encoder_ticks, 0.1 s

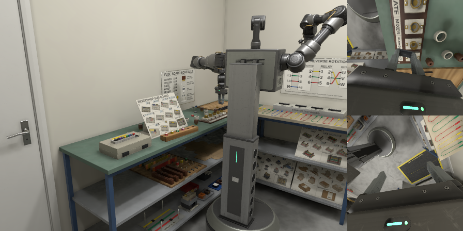R joints -30 146 61 116 -77 47 101, 418 -259 531, 0 0 -100, 90 -44 0, 110. L joints 83 65 -103 123 -75 -13 127, 381 400 147, 0 0 -100, 33 94 0, 31. Torso joints 903. Base. Camera -1761 -638 635, 78 57 -25, 59 -81 -1
1705,3712,2747,3368,1169,2580,3194,110,2989,2783,874,3443,1200,1898,3496,31,903,0,0,2048

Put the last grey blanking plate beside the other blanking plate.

1707,3710,2747,3370,1169,2580,3195,110,2989,2783,874,3445,1199,1897,3498,0,903,-63,-1,2064
